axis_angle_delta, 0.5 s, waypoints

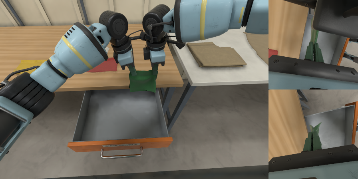R 579 -113 964, 2 -10 -100, -100 -1 -2, 3. L 577 -22 964, 1 -30 -95, -100 -1 -1, 4. Base. Head -3 50. Camera 182 -4 1324, 64 -3 -77, -5 -100 0

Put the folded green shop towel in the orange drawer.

right position: 2.5 0.1 -13.8; rotation: -0.07 -1.00 -0.02 13.6; gripper: 0.0
left position: 2.6 0.2 -14.0; rotation: 0.02 -1.00 -0.02 13.6; gripper: 0.0
base: 0.0 0.0 0.0
